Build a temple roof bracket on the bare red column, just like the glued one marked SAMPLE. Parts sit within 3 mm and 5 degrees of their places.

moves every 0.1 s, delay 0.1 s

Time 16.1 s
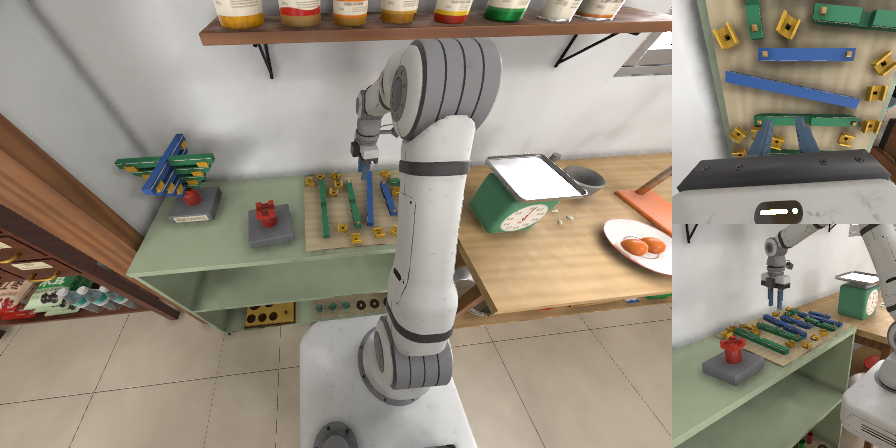C551 R530621403499600500520500402032e534523319

R549513524
R548516523
R545518521
R537519517
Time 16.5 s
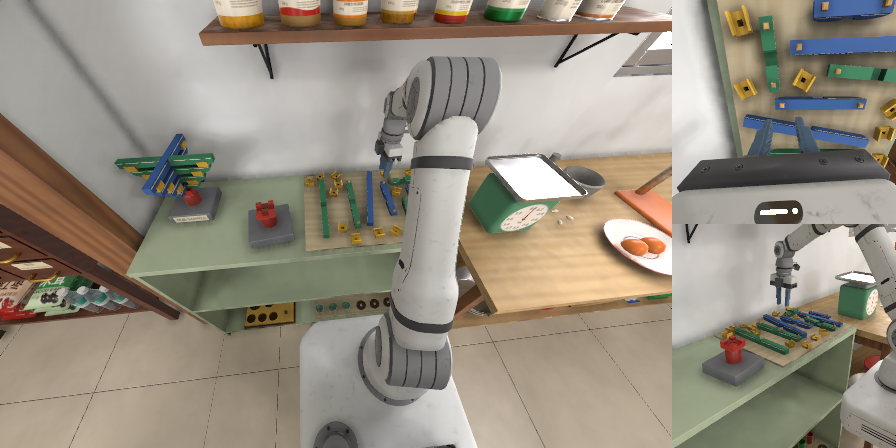C551 R550626413499600500520500402032e542530329

R528518513
R516516508
R508513504
R503507501
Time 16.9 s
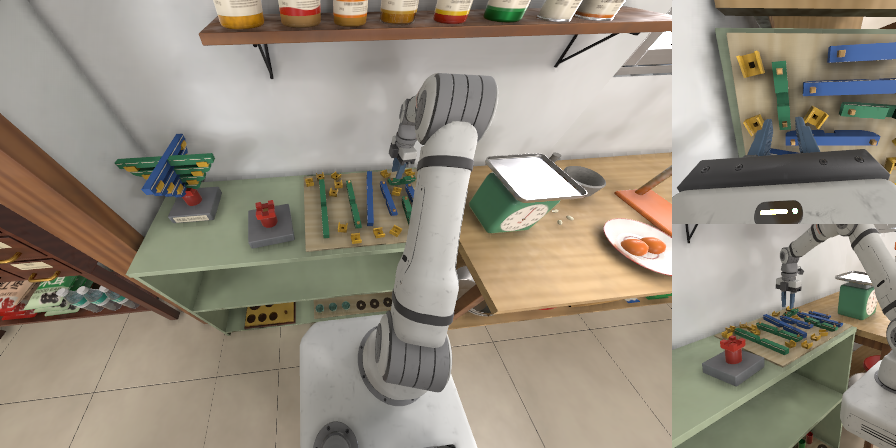C551 R562634418499600500520500402032e548536336

R501503500
hold
hold
hold
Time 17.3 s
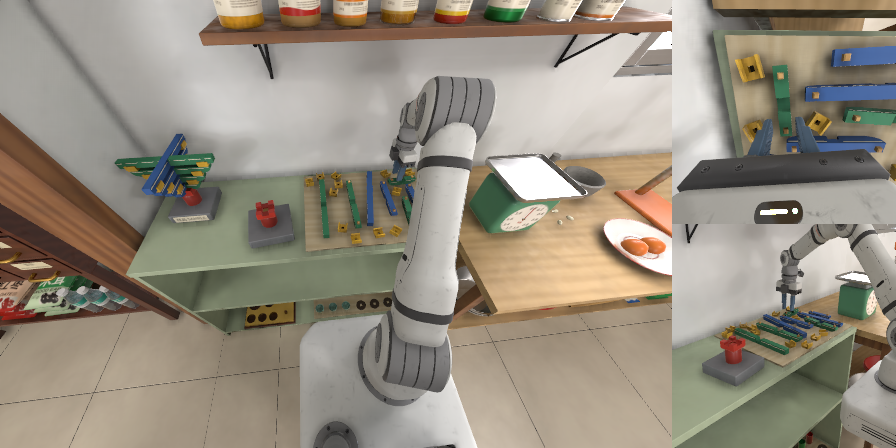C551 R563636419499600500520500402032e549537337

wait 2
R499508500
R498517500
R498519500
R499514500
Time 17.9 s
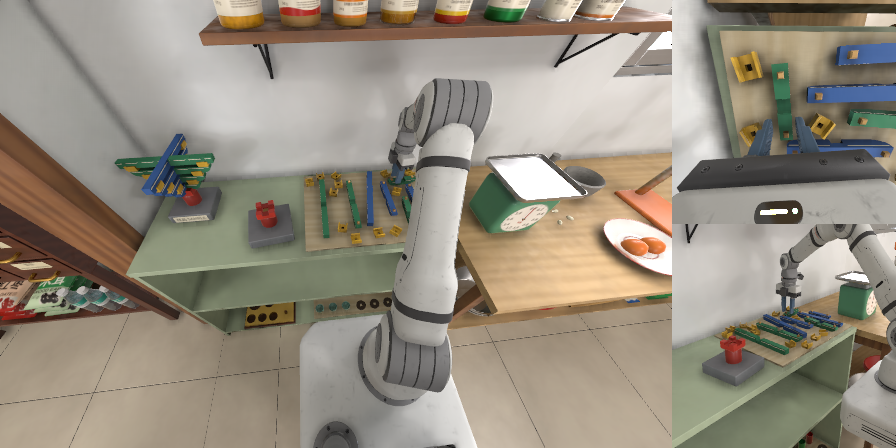C551 R563640419499600500520500402032e549538338

R500507499
hold
hold
R500500500500500500468
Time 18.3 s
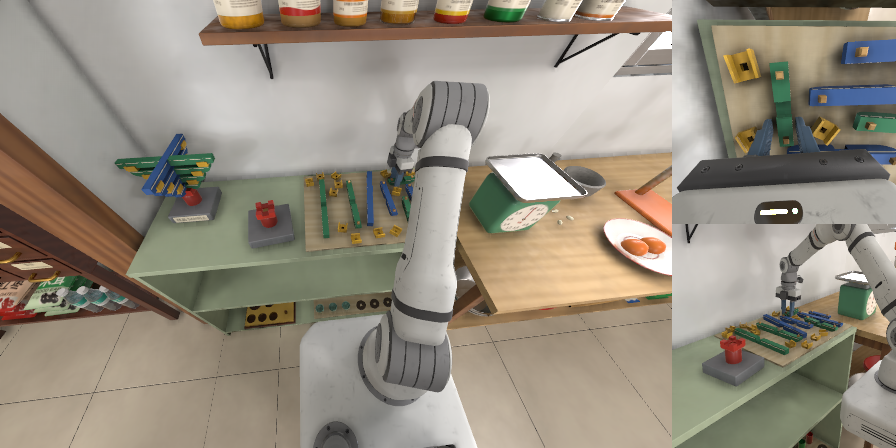C551 R563643419499600500520500402032e549540339

R500500500
hold
hold
hold
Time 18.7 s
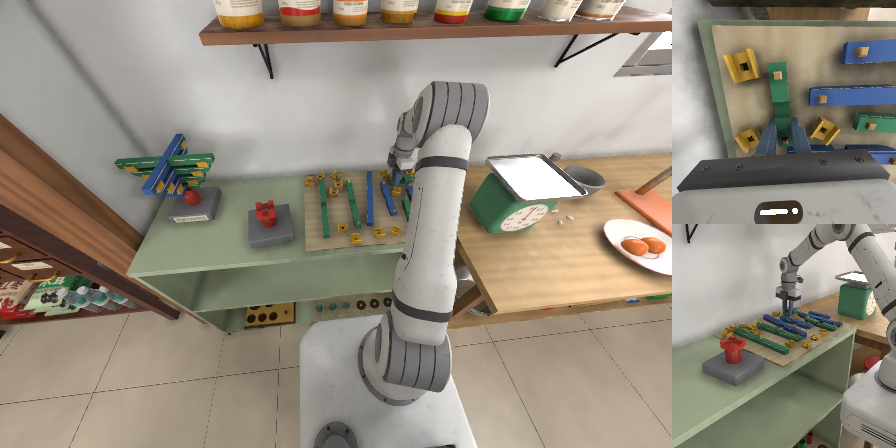C551 R562643419499600500520500402019e549540339

hold
R500491500
R500480500
R497466498
R492458496
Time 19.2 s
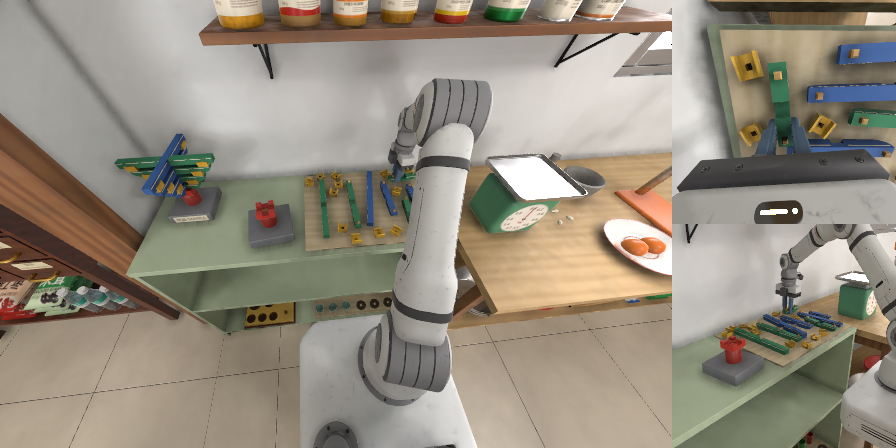C551 R562638419499600500520500402019e548538338

R483453492
R474455488
R465461483
R459467480500499500500
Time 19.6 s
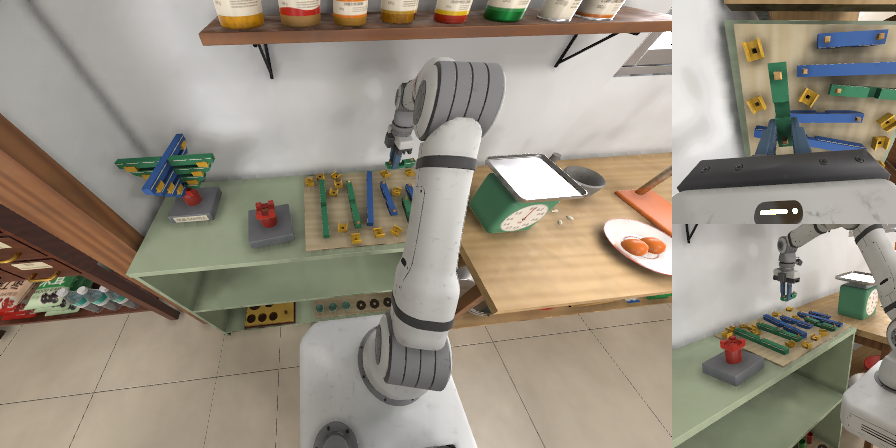C551 R554620415500600500520500402019e545531330

R455474479
R452479478
R451484477
R450487476499499500500
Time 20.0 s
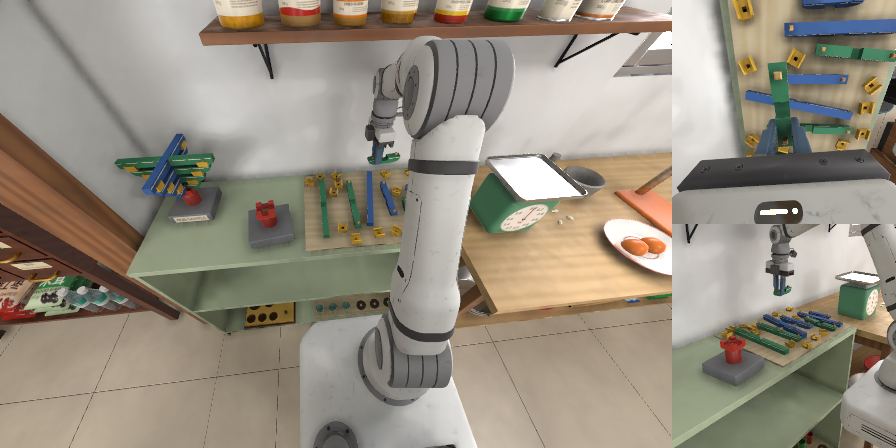C551 R535609406500600501521501402019e537523319

R449491476
R449493476
R449495476
R449497476
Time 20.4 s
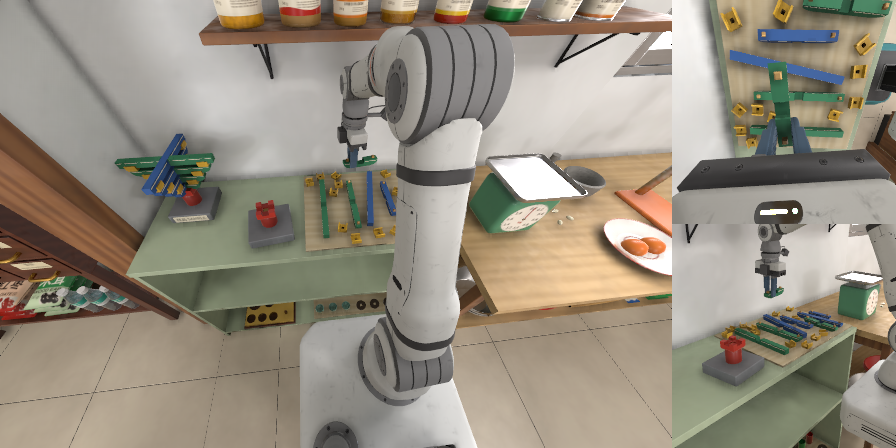C551 R514606396501600500522500402019e530519311

R449499476500499501500
R449500476
R449501476
R448503476
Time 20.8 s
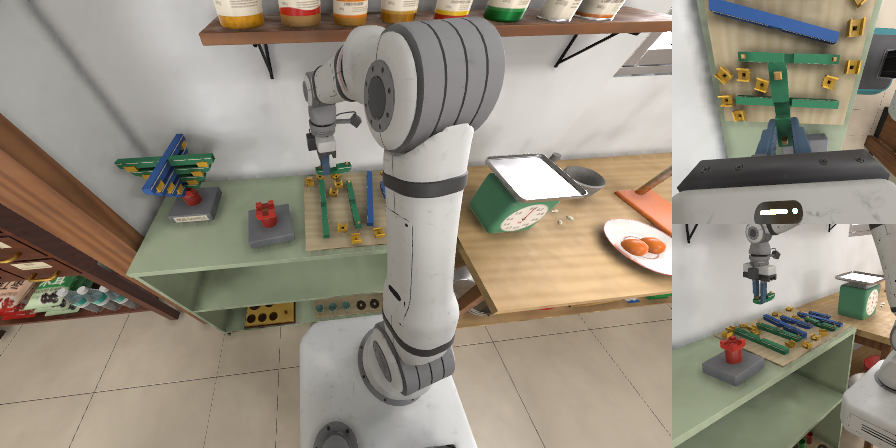C551 R493605387500600500522500403019e523517305

R449504476
R449505475
R449506476499499501500
R449508476
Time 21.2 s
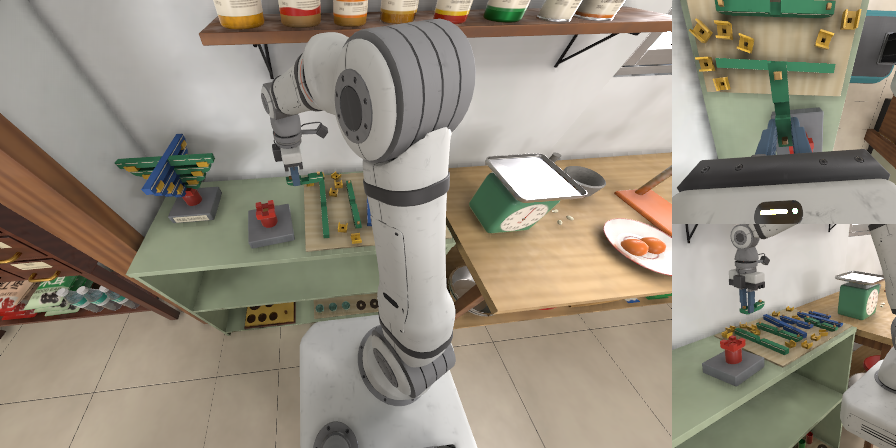C551 R472607377501600500522500403019e517517302

R451509477
R454510478
R460509481
R468509485
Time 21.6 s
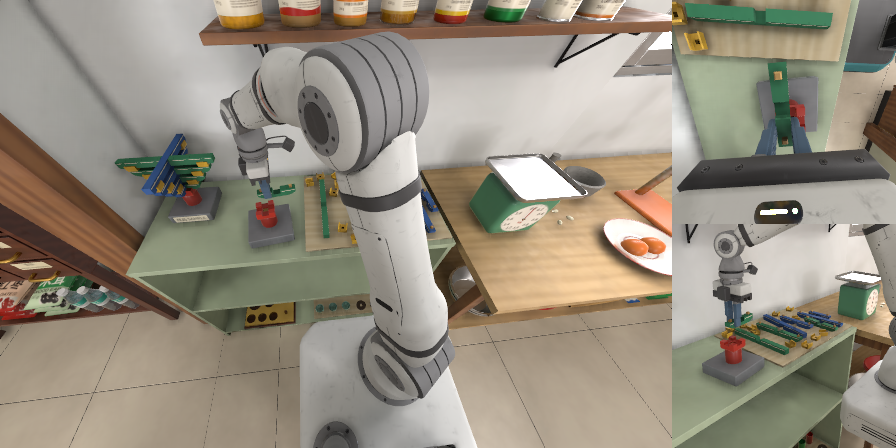C551 R452611368500600500523500403019e508519302

R478508489
R487507493
R494504497
hold
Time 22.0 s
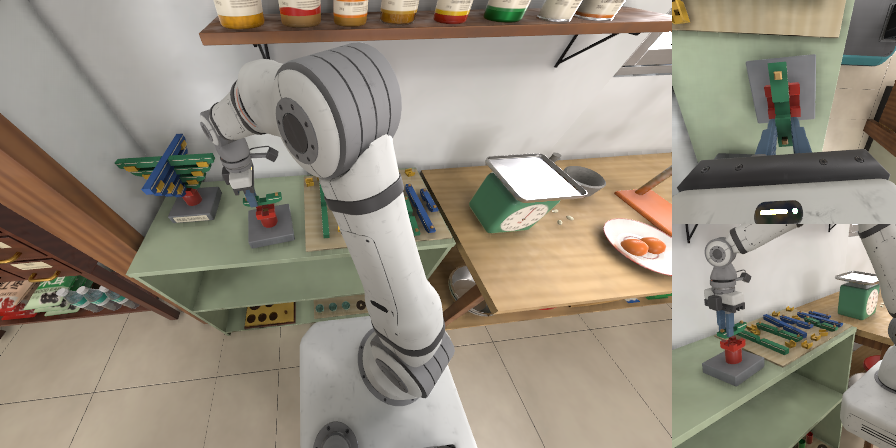C551 R444615364500600500523500403019e503521302

hold
hold
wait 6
R499506499501500500500
R499512499
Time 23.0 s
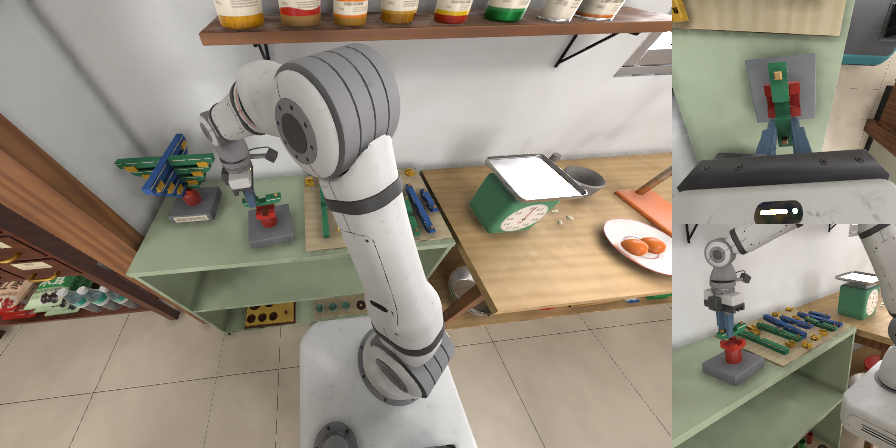C551 R443615364500600500523500403019e503521302

R500512499
R501509500
R501506499
R500505500
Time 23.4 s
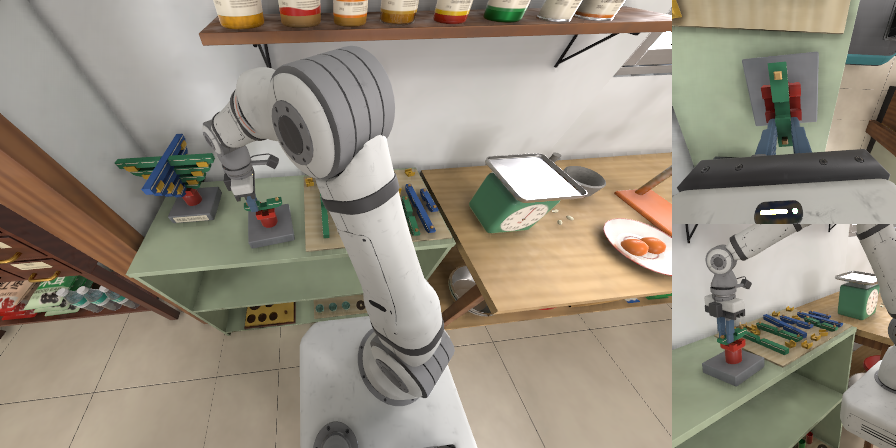C551 R443619364500600500523500403019e502521303

R499505500
R500505500
R500503500
hold
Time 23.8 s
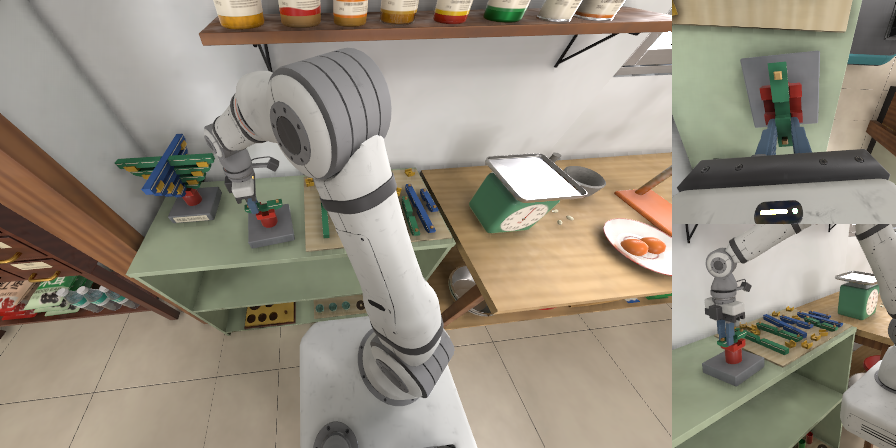C551 R443621364500600501523501403019e501522303

hold
R500502500500500500510
hold
hold
hold
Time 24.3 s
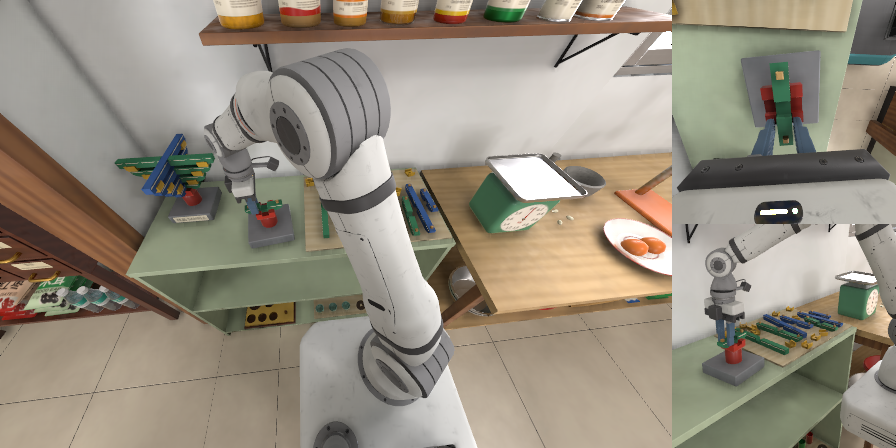C551 R443621364500600500523500403028e501522303

hold
hold
R501495499
R503488499500501500500
R509482502501504500500
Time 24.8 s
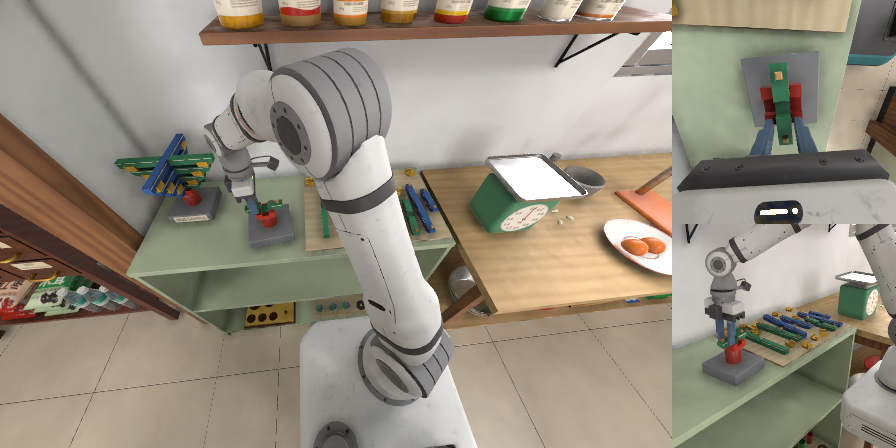C551 R443620363500600500523500403029e501522303

R519483505500507500503
R533486509500512500500
R544489511500517500500
R551492512500519500500
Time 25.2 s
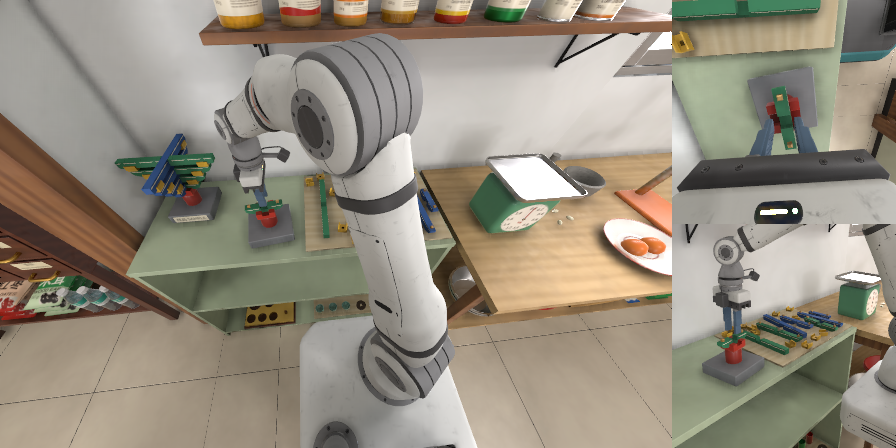C551 R453613366500600501510501401032e507519301

R553495513500520500500
R554497514500520500500
R554498513500520500500
R554499513500520500500
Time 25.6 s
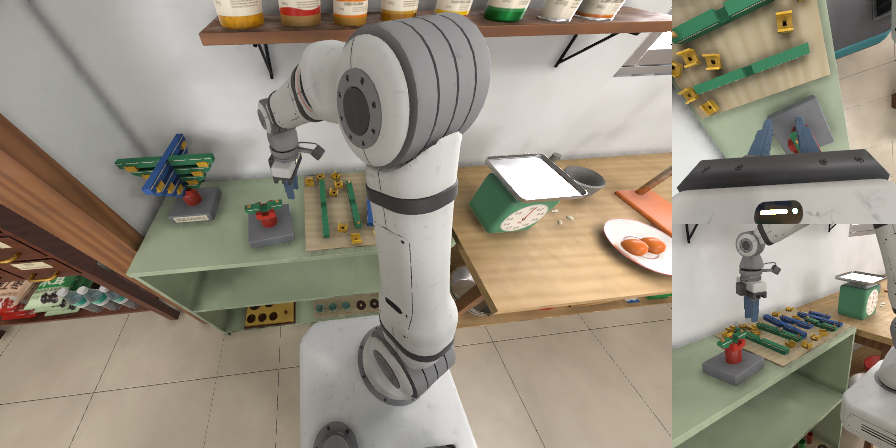C551 R475611371499600501482501402032e517515298

R555500514499520499500
R555501514500520499500
R555502514500520499500
R555502514500520500500
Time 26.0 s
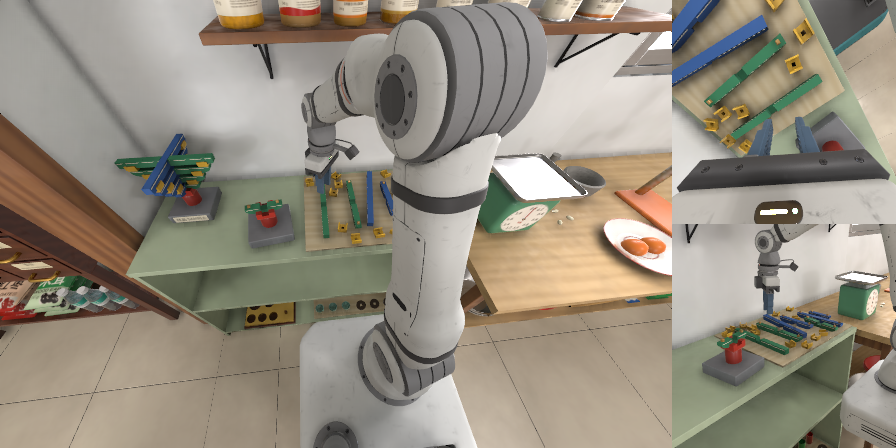C551 R498612376500600501454500411032e525514297

R556503514500520500500
R556505514500520499500
R556505513500519499500
R556506514500519499500
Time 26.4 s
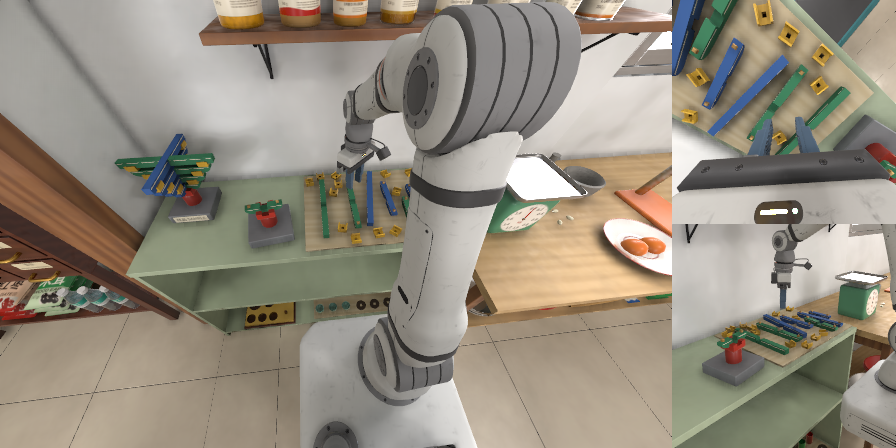C551 R521613382500600500431500428032e531514299

R556507514500519500500
R556508514500518500500
R556509514500518499500
R555510514500518499500
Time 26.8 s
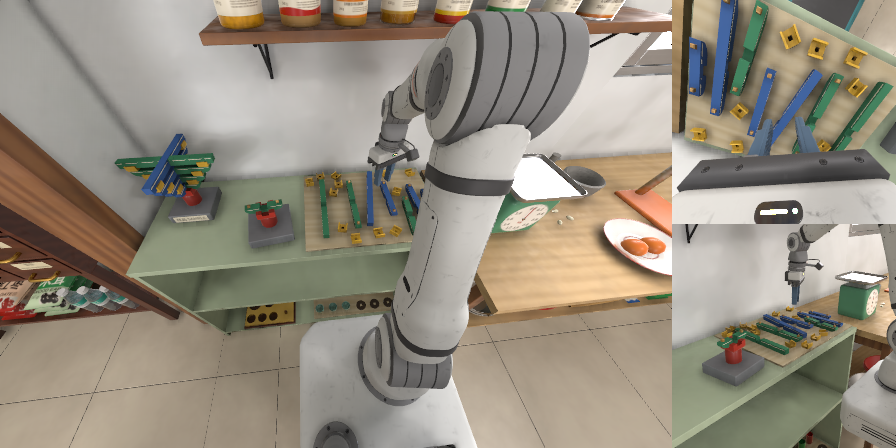C551 R544616387499600500414499449032e538515304

R555511514500517499500
R554513514500516499500
R554516514500515499500
R551519513501513500500
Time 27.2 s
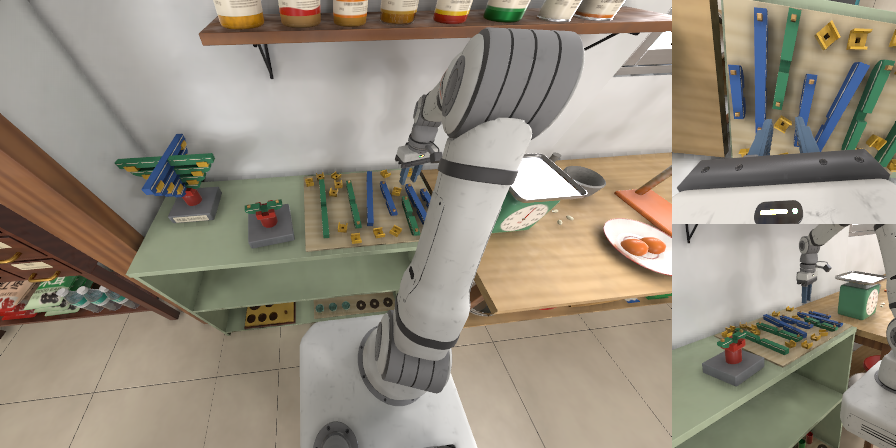C551 R567621393500600500404500471032e546519312

R548522512501510500500
R538524509500506499500
R527524507500503499500
R515520504
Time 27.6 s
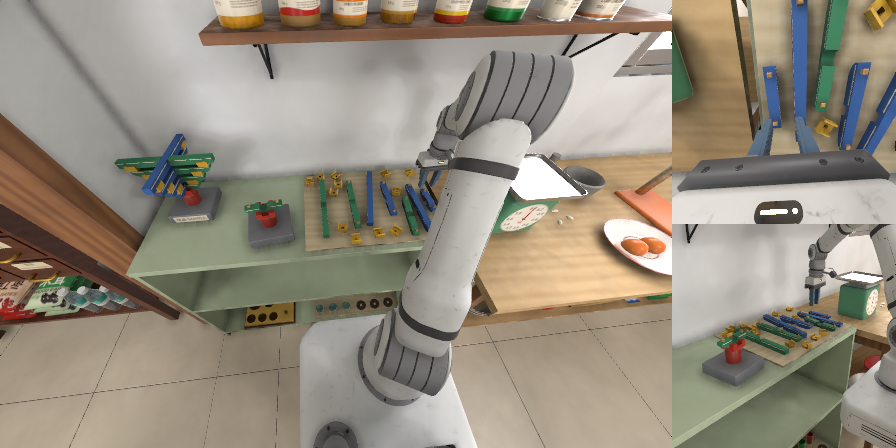C551 R585631397500600500401500484032e555526321

R507515502
R502508500
hold
hold
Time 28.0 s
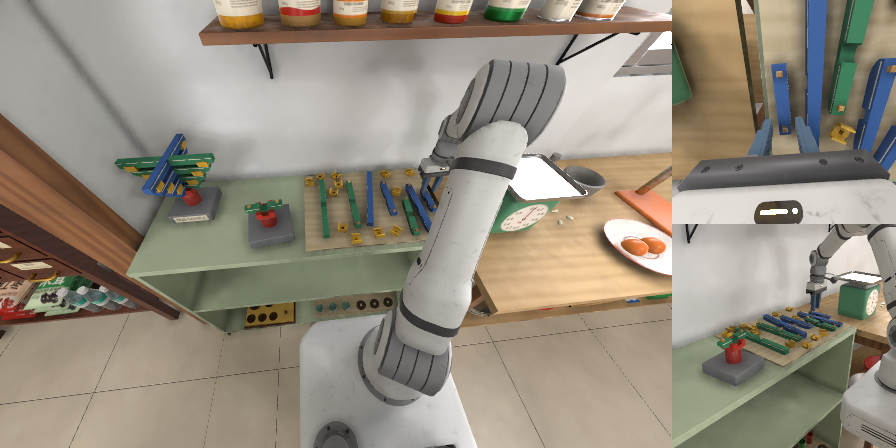C551 R588636398500600500401500484032e559529324

hold
hold
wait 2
R500509501
R501518502
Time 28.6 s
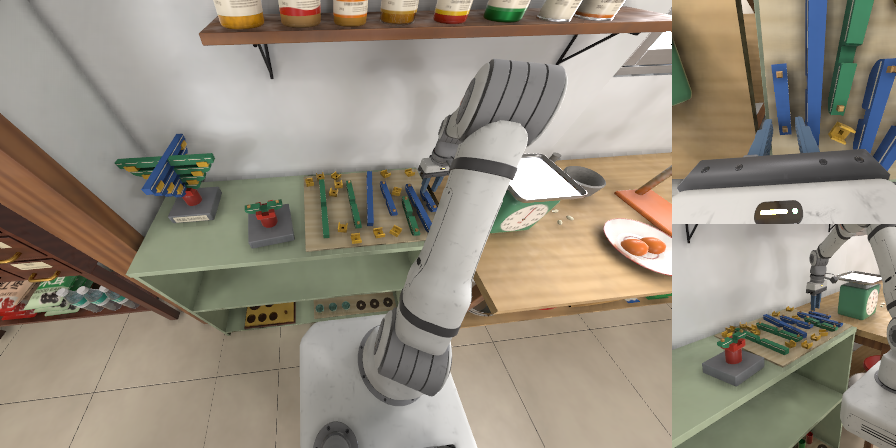C551 R588636398500600500401500484032e558529324

R501520501
R501515500
R500508499
R500503500
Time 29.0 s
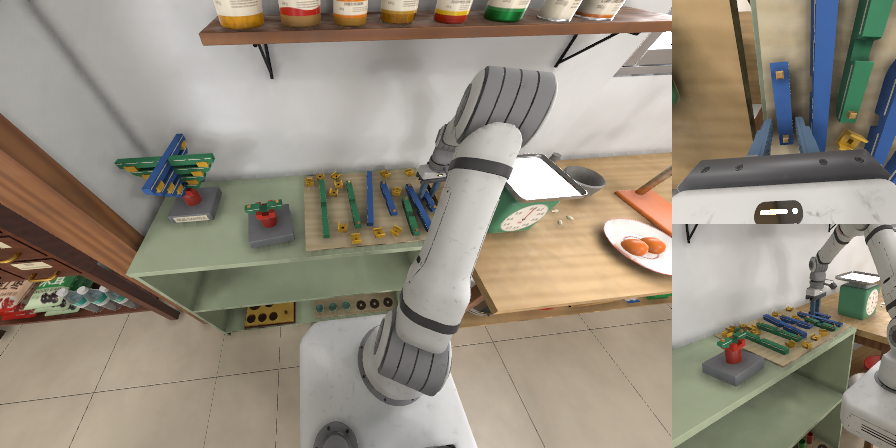C551 R588643398500600500401500484032e560532327

hold
R500499500500500500468
hold
hold
hold
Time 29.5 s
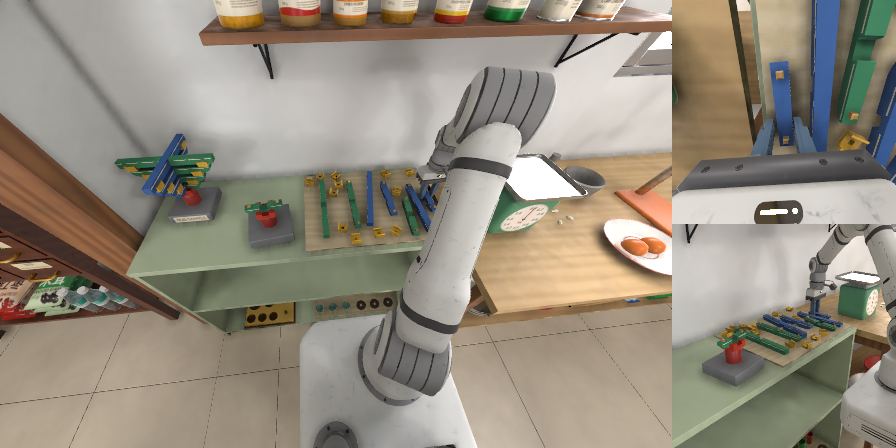C551 R588643399500600500401500484022e560532327

hold
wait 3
R500491500
R498481500
R491472498500499500500
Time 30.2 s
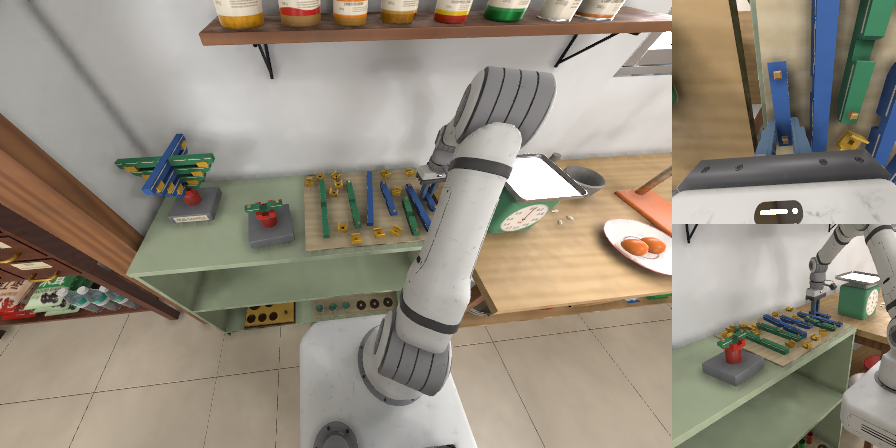C551 R588642398500600500401500484019e560532327

R481469496
R467470493
R455472491
R448475490500499500500
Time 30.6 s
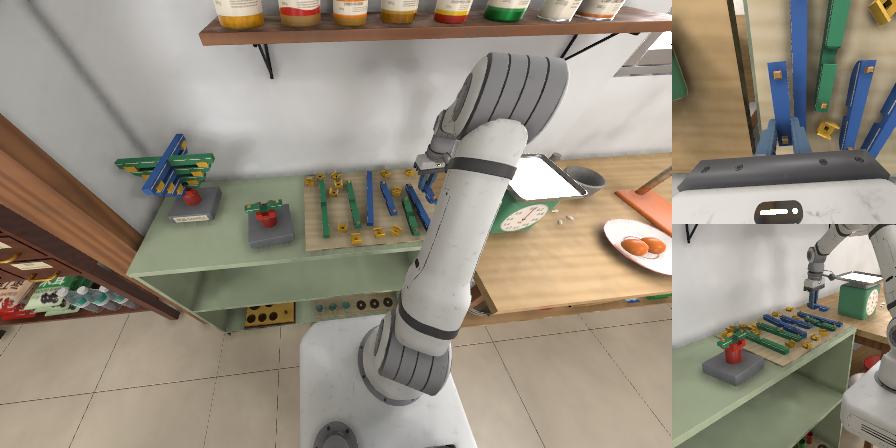C551 R580631397500600500401500483019e554526321

R446479489
R446482488499499501500
R445484489499499501500
R445485489500499501500
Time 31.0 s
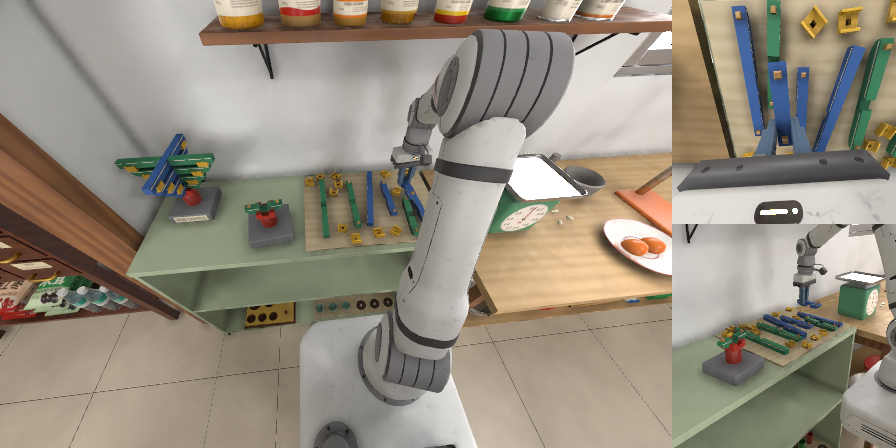C551 R559621393501600500402501482019e544519312

R444487488500499501500
R444488488500499501500
R443489489
R443490489500499501500
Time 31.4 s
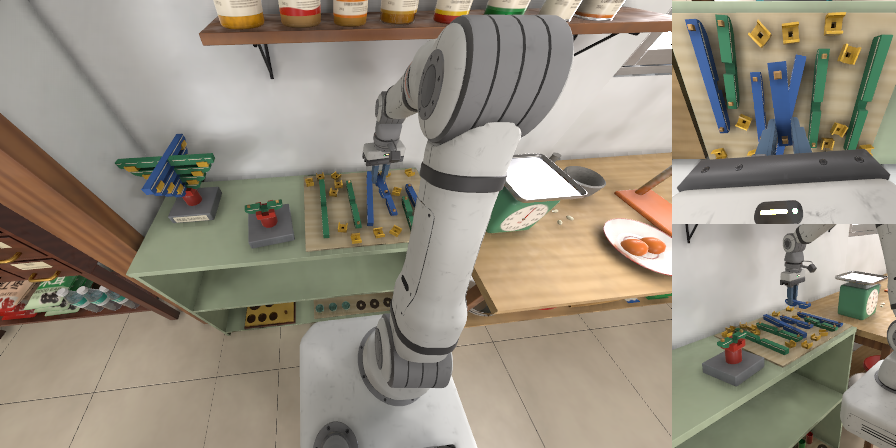C551 R535616388500600500402500481019e536516305

R443490489
R444491488500499501500
R443492489499499500500
R443493489499498500500
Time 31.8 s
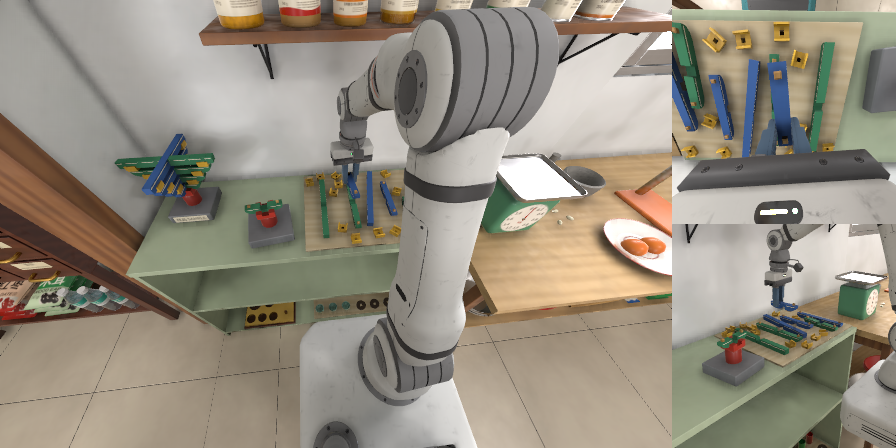C551 R512612384500600501402500480019e529515301

R443493489
R443494488500499501500
R443495488
R443497488500499501500
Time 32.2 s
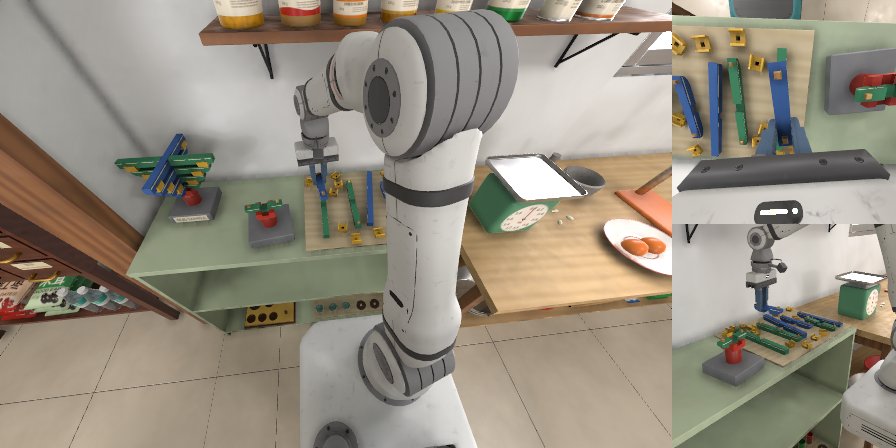C551 R488609379501600500402501478019e522515300

R443498489
R444500489
R446502489500499501500
R453505490
